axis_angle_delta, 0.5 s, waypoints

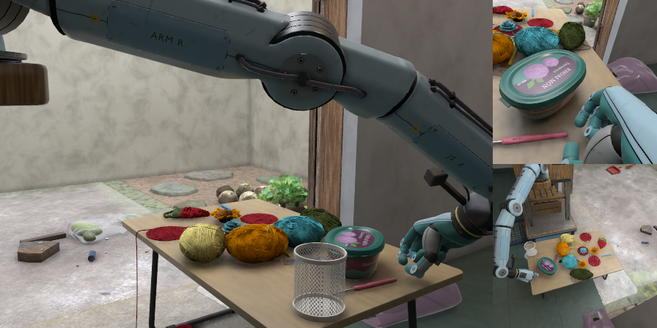R 898 -253 27, -41 29 -87, 58 81 0, 12, tips 17 28 106, 18 66 107, 6 43 74, -10 40 66, -21 39 60. Camera 236 -737 349, 55 82 -17, 83 -55 0

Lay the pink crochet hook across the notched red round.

position: -1.7 2.1 -2.2; rotation: 0.04 0.04 1.00 1.1; gripper: 1.0; thumb: 0.0 0.1 -0.1; index: 0.0 -0.1 0.0; middle: 0.0 0.0 0.1; ring: 0.0 0.0 0.0; little: 0.0 -0.1 0.0
